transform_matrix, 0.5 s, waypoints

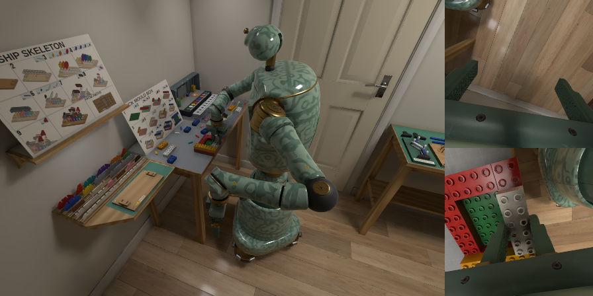R 332 -67 50, 1 -1 -100, -99 17 -1, 31. L 215 469 84, 0 0 -100, 0 100 0, 110. Base. Camera 121 941 792, 14 -78 -61, -98 -18 0
right matrix: -0.170 -0.985 0.005 0.332 -0.985 0.170 -0.013 -0.067 0.012 -0.008 -1.000 0.050; gripper: 0.031
left matrix: -1.000 0.001 -0.002 0.215 0.001 1.000 -0.005 0.469 0.002 -0.005 -1.000 0.084; gripper: 0.110
base: 0.000 0.000 0.000

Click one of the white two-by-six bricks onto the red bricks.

right matrix: -0.170 -0.985 0.005 0.332 -0.985 0.170 -0.015 -0.067 0.014 -0.007 -1.000 0.035; gripper: 0.001
left matrix: -1.000 0.000 0.000 0.215 0.000 1.000 0.001 0.470 0.000 0.001 -1.000 0.084
